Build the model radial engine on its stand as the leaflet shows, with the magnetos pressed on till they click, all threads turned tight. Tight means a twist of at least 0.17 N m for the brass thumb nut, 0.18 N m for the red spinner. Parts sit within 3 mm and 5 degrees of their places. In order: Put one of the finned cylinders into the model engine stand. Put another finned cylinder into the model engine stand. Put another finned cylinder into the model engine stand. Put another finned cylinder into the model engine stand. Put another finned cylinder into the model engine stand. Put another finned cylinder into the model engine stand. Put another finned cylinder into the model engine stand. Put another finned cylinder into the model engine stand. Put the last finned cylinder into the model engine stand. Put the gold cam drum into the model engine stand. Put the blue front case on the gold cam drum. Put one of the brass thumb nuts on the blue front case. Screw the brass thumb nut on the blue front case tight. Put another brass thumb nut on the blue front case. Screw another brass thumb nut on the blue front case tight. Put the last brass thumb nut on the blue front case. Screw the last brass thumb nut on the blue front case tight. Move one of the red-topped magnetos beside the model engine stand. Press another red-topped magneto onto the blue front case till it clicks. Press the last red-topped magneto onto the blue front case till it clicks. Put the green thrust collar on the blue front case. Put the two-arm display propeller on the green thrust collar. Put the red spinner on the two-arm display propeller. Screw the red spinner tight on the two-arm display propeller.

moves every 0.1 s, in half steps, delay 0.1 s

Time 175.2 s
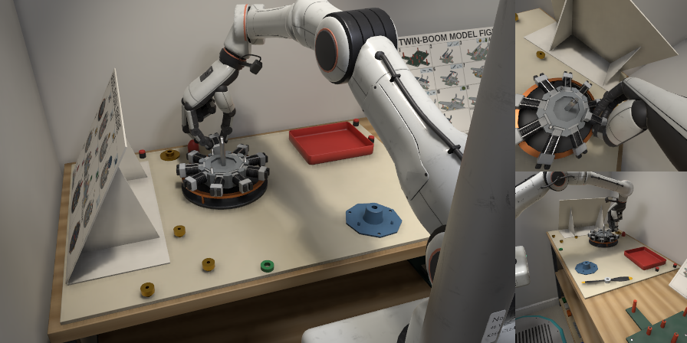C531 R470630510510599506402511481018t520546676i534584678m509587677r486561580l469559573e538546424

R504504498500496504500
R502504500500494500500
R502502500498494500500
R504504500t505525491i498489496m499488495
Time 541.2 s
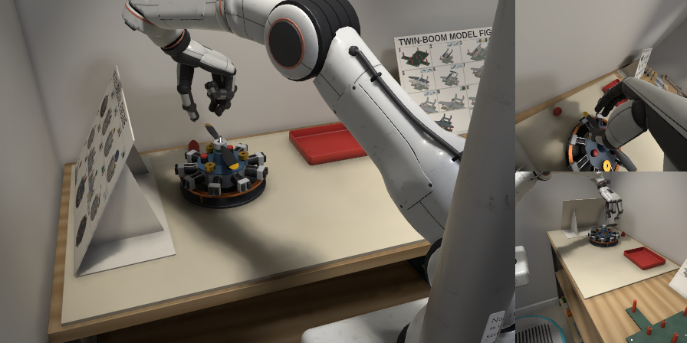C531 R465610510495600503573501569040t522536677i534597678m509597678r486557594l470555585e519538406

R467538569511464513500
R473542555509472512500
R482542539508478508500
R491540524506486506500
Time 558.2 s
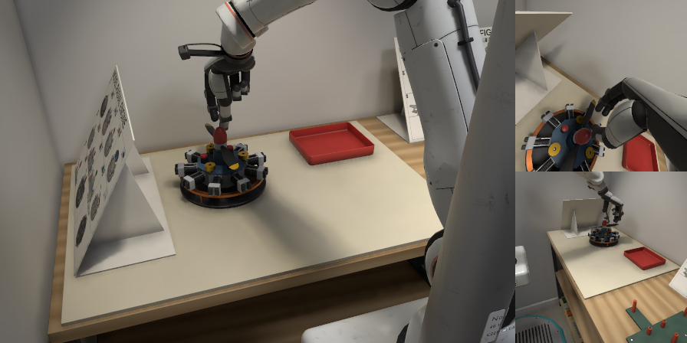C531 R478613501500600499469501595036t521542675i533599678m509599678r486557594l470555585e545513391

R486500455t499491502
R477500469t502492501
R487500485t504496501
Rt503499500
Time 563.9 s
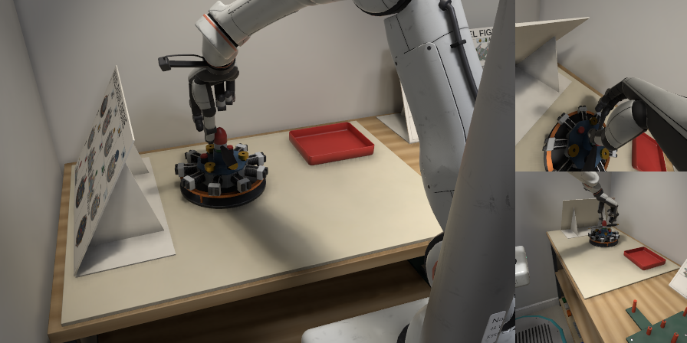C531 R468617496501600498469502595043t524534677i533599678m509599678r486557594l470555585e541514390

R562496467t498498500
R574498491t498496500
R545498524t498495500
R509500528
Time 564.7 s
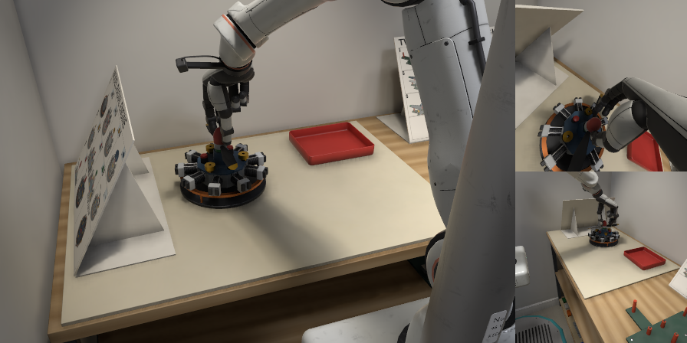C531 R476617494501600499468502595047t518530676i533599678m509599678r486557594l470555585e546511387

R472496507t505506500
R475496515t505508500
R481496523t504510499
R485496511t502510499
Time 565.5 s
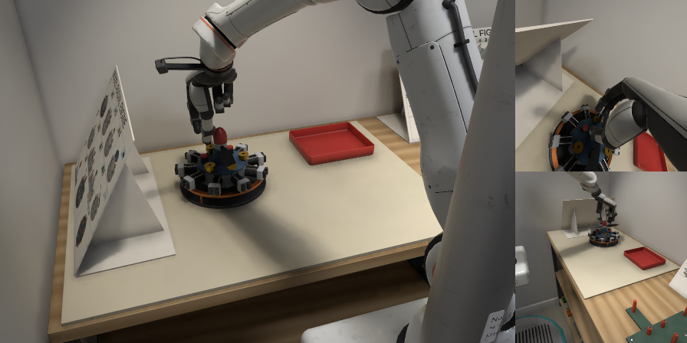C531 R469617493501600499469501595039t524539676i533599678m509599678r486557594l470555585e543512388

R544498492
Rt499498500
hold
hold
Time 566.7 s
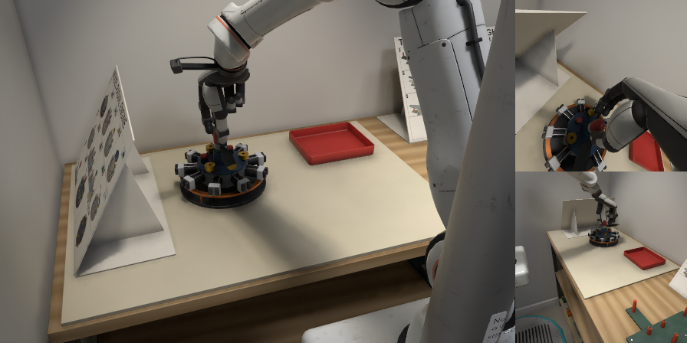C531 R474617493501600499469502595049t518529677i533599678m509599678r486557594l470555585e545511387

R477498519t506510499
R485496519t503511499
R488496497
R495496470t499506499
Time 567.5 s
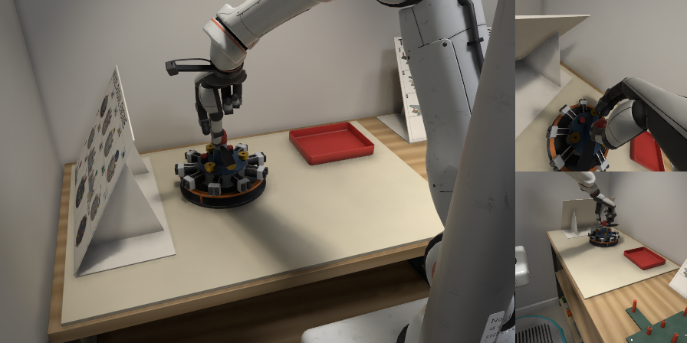C531 R476616491501600499469501595041t523537676i533599678m509599678r486557594l470555585e546510385

R495502518
R482498495
R474496489t501503500
R470498493t504503500
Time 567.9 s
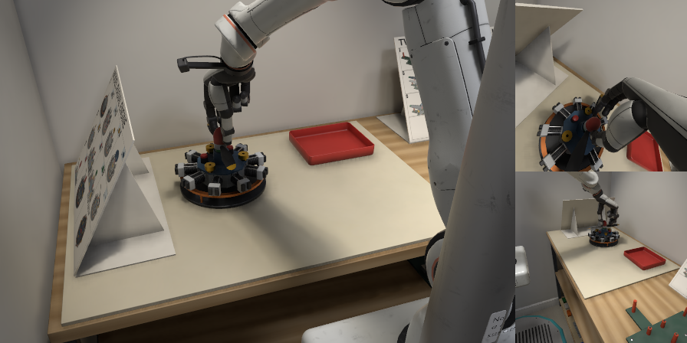C531 R477617494501600499468502595047t518531676i533599678m509599678r486557594l470555585e546511387

R470498503t504505500
R473496511t504507500
R479496519
R485496519t502509499
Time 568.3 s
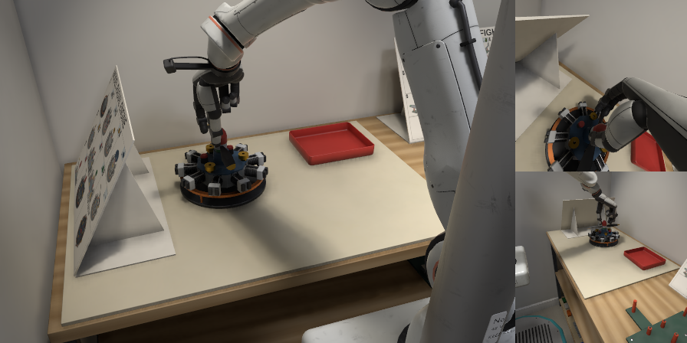C531 R471617494501600499469502595048t522529677i533599678m509599678r486557594l470555585e543512389

R488496497t500509499
R495496472t498506499
R538494466t498499500
R575498477t498496500
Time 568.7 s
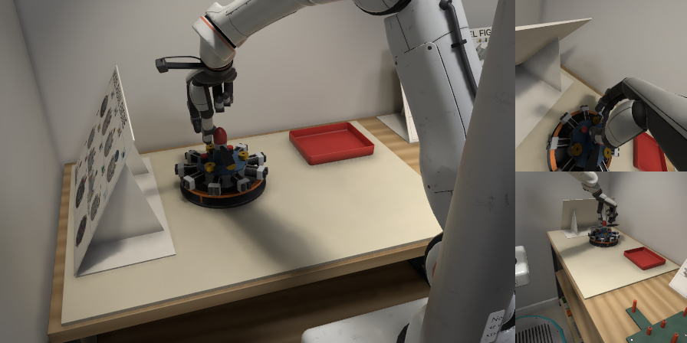C531 R468617494501600499469501595039t524538676i533599678m509599678r486557594l470555585e542513389

R566500505
R527500529t499497500
R495500518
R480498495
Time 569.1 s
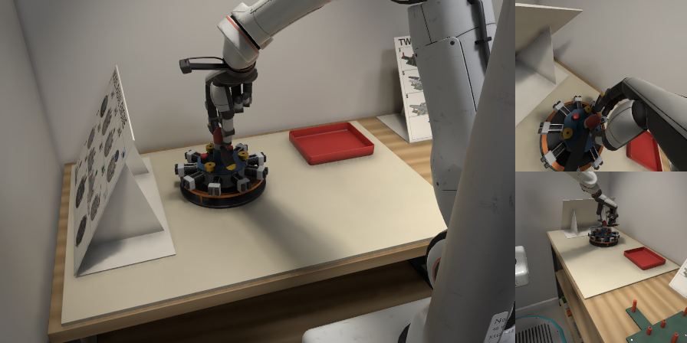C531 R479617494500600499469501595044t522534677i533599678m509599678r486557594l470555585e547510386

R475496487t501503500
R470496493t504504500
R472498503t504505500
R473496511t504506499
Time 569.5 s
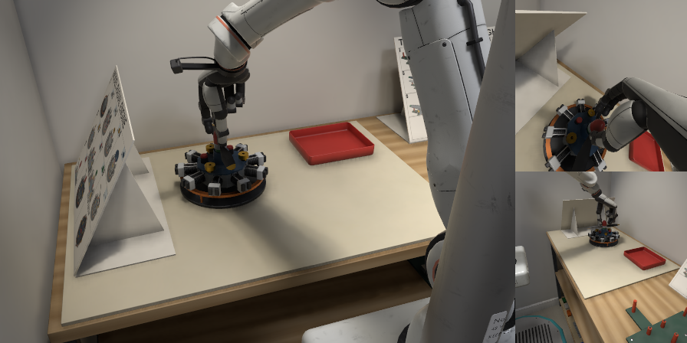C531 R474617493501600499469502595048t519530677i533599678m509599678r486557594l470555585e545511387

R477496519t504509499
R485496519t502509499
R488496497t500508499
R497498472t498506499
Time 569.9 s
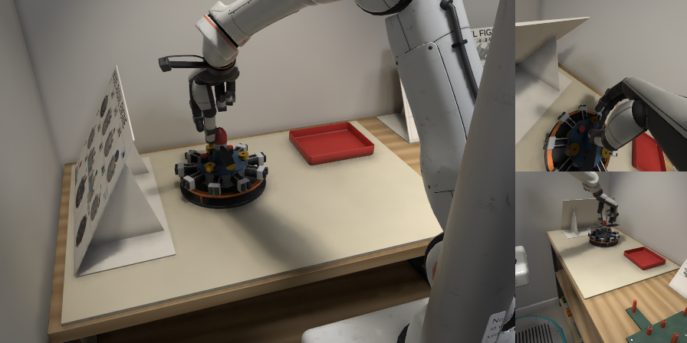C531 R469617497501600498469502595044t524533677i533599678m509599678r486557594l470555585e542514390

R538496466t498500500
R575498473t498497500
R561498487t499496500
Rt499497500
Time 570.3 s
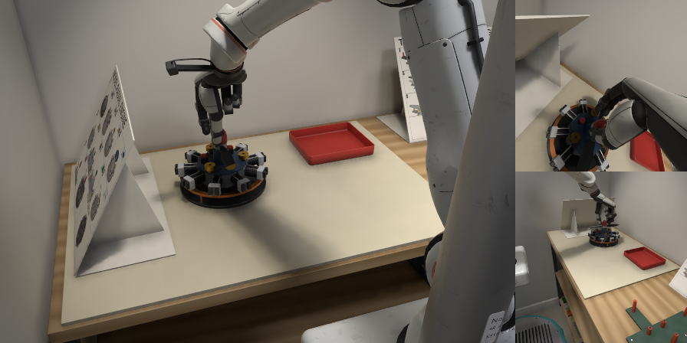C531 R476617491501600499469501595041t522537676i533599678m509599678r486557594l470555585e546510385

hold
hold
R502474498
R504448498
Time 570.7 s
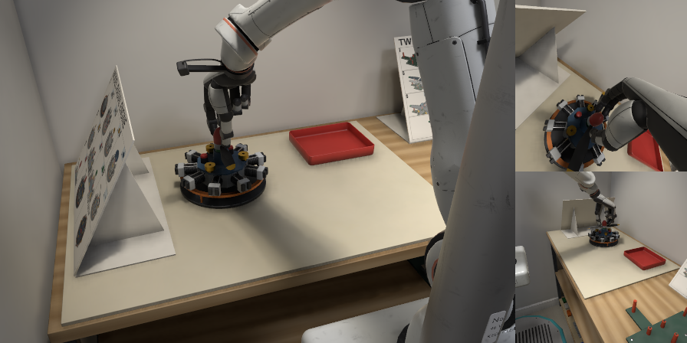C531 R478617491500600499469501595044t522534676i533599678m509599678r486557594l470555585e548509384

R504430496500492500500
R504430492500484500500
R505450488500472500500
R505474484500464500500
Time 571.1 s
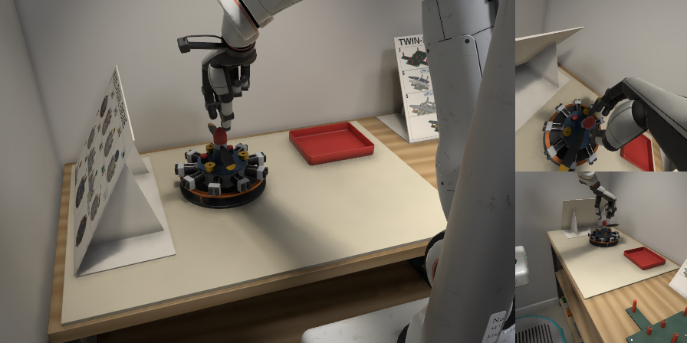C531 R478604490501600499463501593044t522534676i533599678m509599678r486557594l470555585e551507380

R505492484500460500500
R505498484498462502500
R505502482498460502500
R507504482500458502500
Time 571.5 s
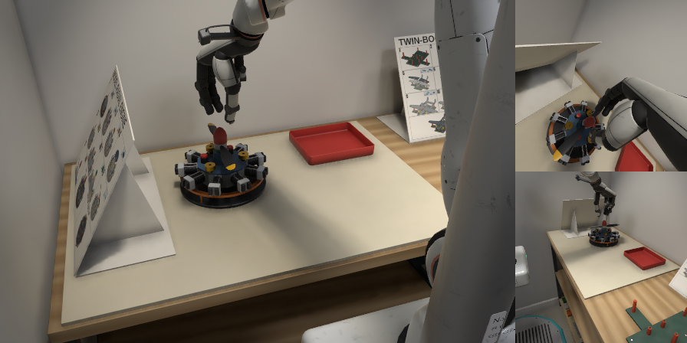C531 R479601487501600499438501579044t522534676i533599678m509599678r486557594l470555585e554506379

R507504482498458500500
R507506480498454500500
R507504478498450502500
R507504478498448502500
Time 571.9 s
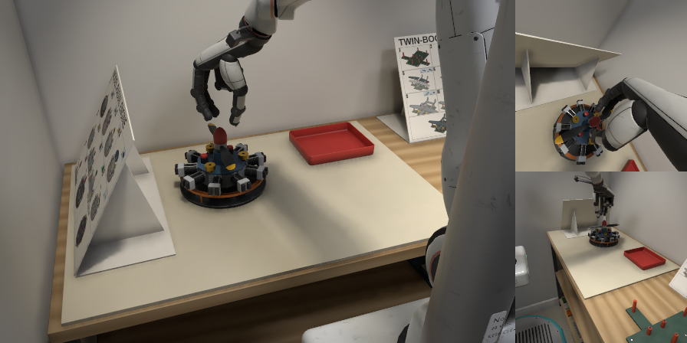C531 R479602483501600500415501553044t522534676i533599678m509599678r486557594l470555585e555507381

R507504478498448502500
R507506478498448502500
R507506478498450500500
R507508478496452500500
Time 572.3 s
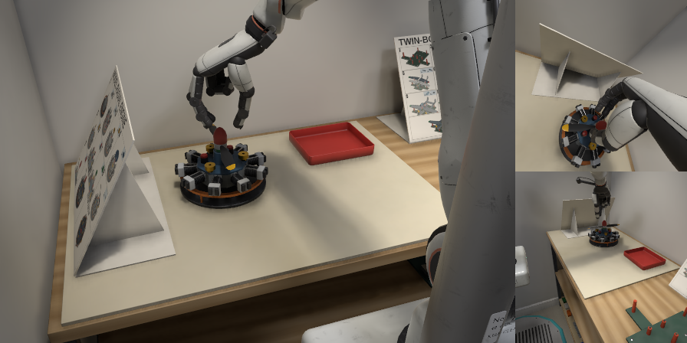C531 R480602478500600500401500516044t522534676i533599678m509599678r486557594l470555585e554509387

R505514480496454500500
R505520484498460500500
R505532486498470498500
R507542488498478498500
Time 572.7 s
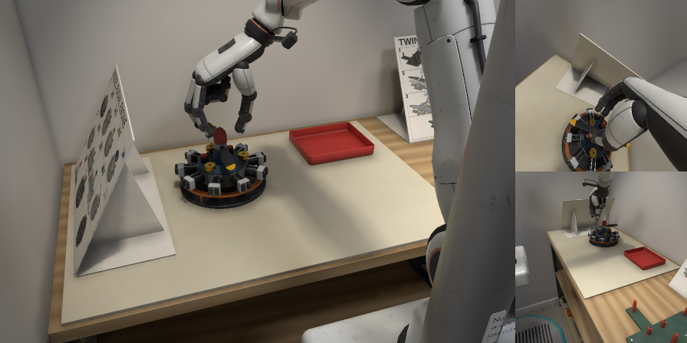C531 R481605474499600500402499481044t522534676i533599678m509599678r486557594l470555585e552512394

R504542492498488500500
R502530496498496500500
R502514496
R502502498
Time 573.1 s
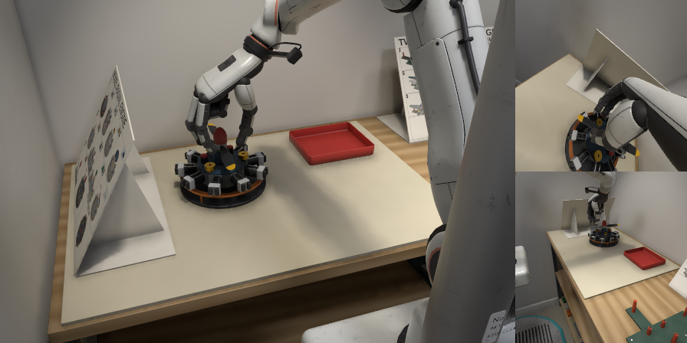C531 R481613473500600499404500471044t522534676i533599678m509599678r486557594l470555585e550515398

hold
hold
R504502500500498500500t500504500i500496500m500495500
R504508500
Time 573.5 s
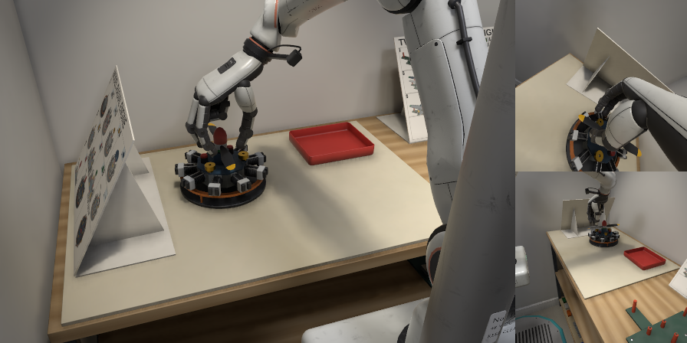C531 R481614473500600499404500470043t522534676i533599678m509599678r486557594l470555585e550515398

R504512498500498500500t499500500i501500500m501500500
R502512498t500507499i500497499m500498499r500500499l500500499
R502512498t500501500i500499500m500499500r500501500l500501500
R502512498t500504500m500497500r500500499
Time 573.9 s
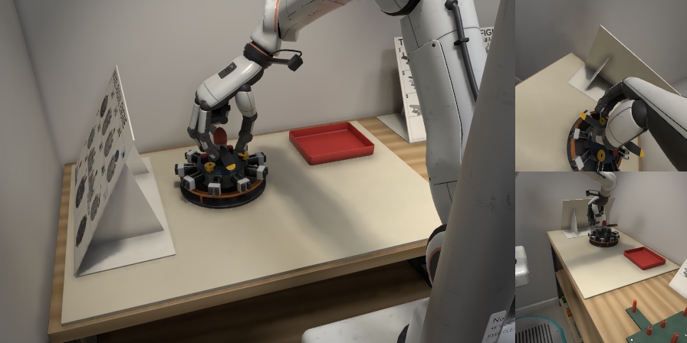C531 R482616473500600499405500469034t521540676i534595677m509596677r486557593l470555584e550516399

R502512498t501512497i499494499m500493498r500501496l500501497
R502512498t500501500i500500501m500499500r500500501l501500500
R502512498t500496501i500501501m500502501
R502510500r500500503l500499502
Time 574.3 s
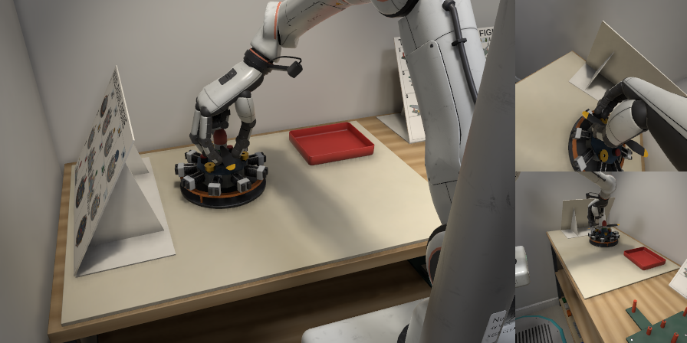C531 R482620473500600499405500469025t522545675i533592678m509591677r486557592l470556583e549517400

R502506500
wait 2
Rl501500500
Rt500504500i500496500m500497500
Rt500506500i500494500m500495500
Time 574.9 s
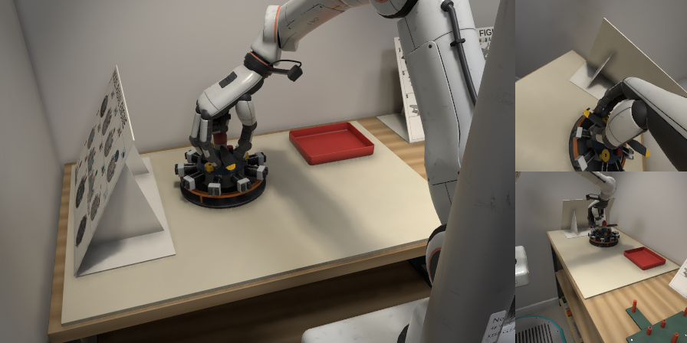C531 R482621473500600499405500469034t522539677i533594678m509594678r486557594l469555585e549517401

Ri500494500m500495500
Rt500504500i500493500m500495500
Rt500504500i500494500m500495500
Ri500496499m500495500
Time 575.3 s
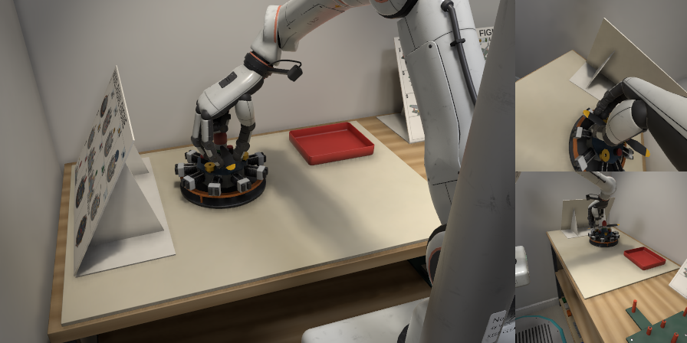C531 R482621473500600499405500469022t522545677i533587679m509589678r486558594l470555585e549517401

Rt500499500i500499499m500495500
Rt500501500i500497499m500499500
Rt500506499i500495499m500498499r500500499l500500499
Rt501512497i499493499m500497498r500500496l500500496
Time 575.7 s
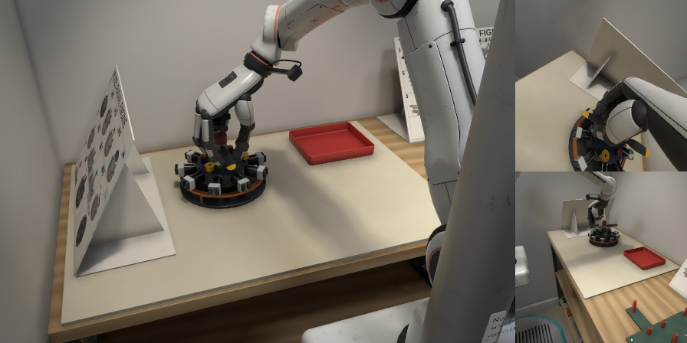C531 R482621473500600499405500469019t522545677i534585678m509585679r486558594l470555585e549517401

Rt501515496i499492498m500494497l501501496
R504500498500498500500r500500496l501501496
R504500498500496500500i498491497r500500496l501501496
R506500498500496500500r500500496
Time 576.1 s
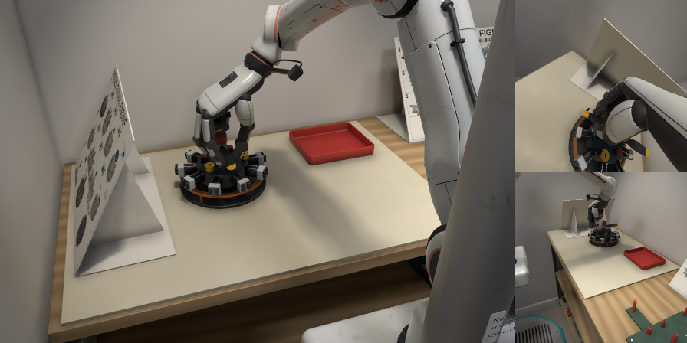C531 R482621473500600499405499468016t522547677i534584679m509583677r486557589l470556580e549517401

R506500498500496500500r500501496l500501497
R506500500500496498500r500501496l500501497
R506500500500496498500
Rm499496499r499501496l500501497
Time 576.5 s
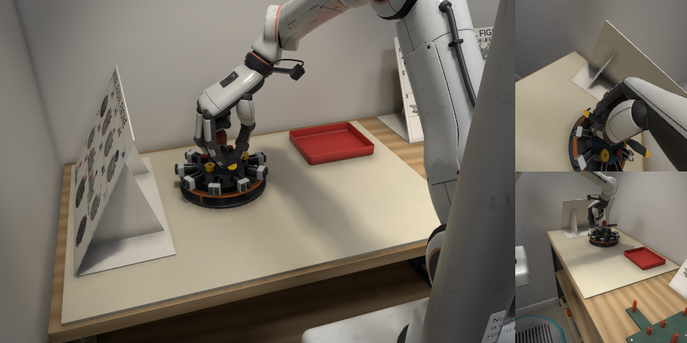C531 R482621473500600498406499466015t522547677i534584679m509583677r486558584l470558576e549518402

R506500498502498500500
hold
R504500500r500502498l500501499
Rt501510497i499493498m500497499r500501499
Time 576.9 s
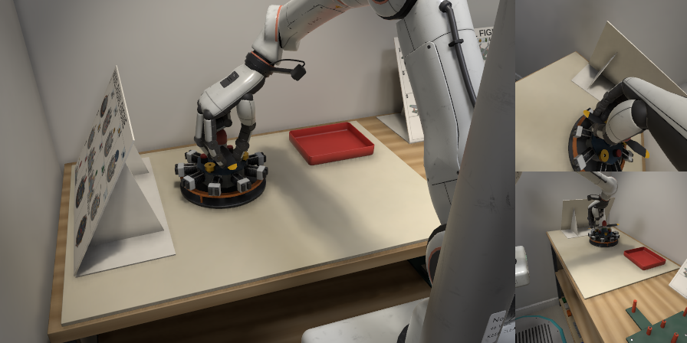C531 R482621473499600499406499465015t522547677i534584679m509583677r486559581l469559573e549518402

Rt500503499i500498499m500499499
Rt500499500i500501500m500501500r500499501l500499501
Rt500499500i500501500m500501500
Rt500498500i500501500m500502500
Rt500497500i500502500m500503500
Rt500495500i500507499m500506500r500499502l501499502
Rt500492500i499511499m500512501r500499506l501498505
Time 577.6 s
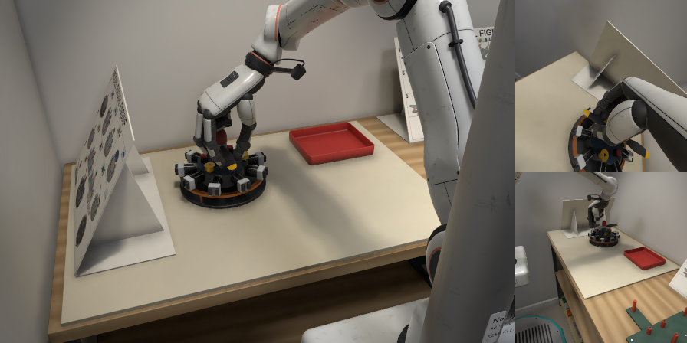C531 R482621473499600499406499465021t522545677i534588679m509586677r486559581l468558574e549518402

Rt500494500i499510499r500499505l501499505
Ri500504500m500505500l501499503
Ri501499500r500500503l500500502
Rm500499500l500500502
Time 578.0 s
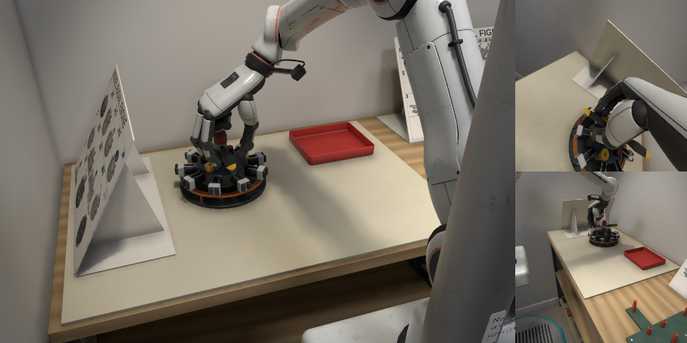C531 R483621473500600499406499465039t521537677i533598678m509597678r486557587l469557579e549518402

R502494498i500498500r500500503l500500502
R502474498r500500503l501500502
R502448498500502500500r500500503l501500502
R500424502500508500500r500500503l501500502
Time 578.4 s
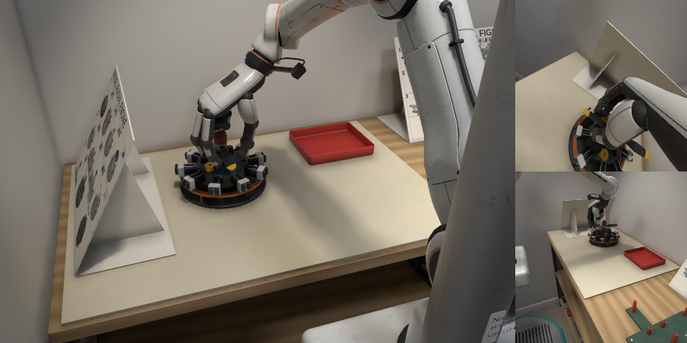C531 R483619473500600499406499465038t521537677i534596678m509596678r486557590l469556581e549518401

R500416508500518500500l500500502
R495434518498534500500r500500502l500499502
R493464524498548500500
R491488528500552500500
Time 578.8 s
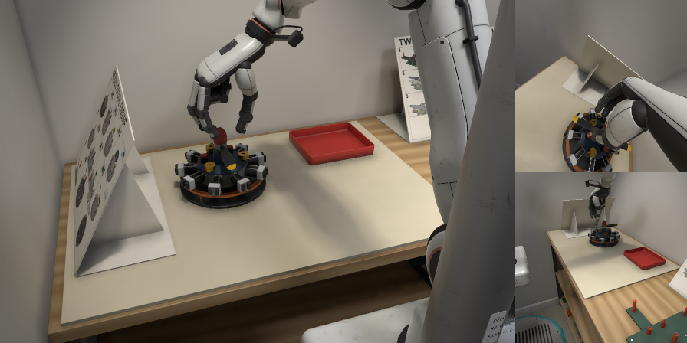C531 R482603476500600499402500479038t521537677i534596678m509596678r486557593l469556584e552514396

R491500526502554500500
R493504526502554500500l501500500
R493506526502554500500
R491504526504554500500
